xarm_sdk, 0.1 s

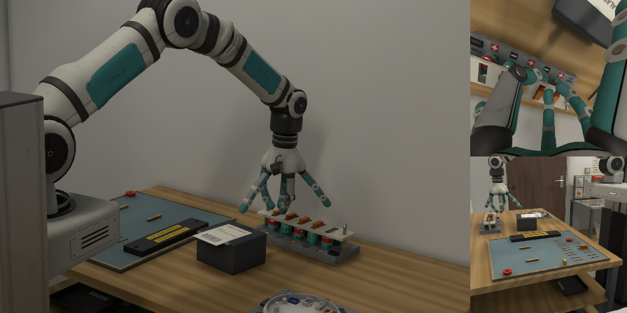R 680 -197 112, 0 3 -100, 67 74 2, 24, tips 0 -20 147, 109 -35 132, 11 16 147, -12 16 147, -109 -35 132. Base. Camera -782 -792 644, 87 43 -26, 45 -89 4
arm.set_servo_cartesian([680.0, -197.1, 111.5, 179.0, -1.1, 138.1])
arm.set_gripper_position(129)
arm.move_thumb(0.0, -20.2, 147.0)
arm.move_index(109.1, -35.5, 132.3)
arm.move_middle(11.3, 16.4, 146.9)
arm.move_ring(-11.6, 16.2, 147.1)
arm.move_little(-109.2, -35.3, 132.3)
base.move(0.0, 0.0, 0.0)

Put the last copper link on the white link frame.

arm.set_servo_cartesian([653.3, -143.8, 111.7, 179.7, -1.2, 120.8])
arm.set_gripper_position(131)
arm.move_thumb(0.0, -20.3, 147.0)
arm.move_index(112.4, -36.3, 129.1)
arm.move_ring(-11.6, 16.3, 147.3)
arm.move_little(-111.9, -35.9, 129.9)
base.move(0.0, 0.1, 0.0)
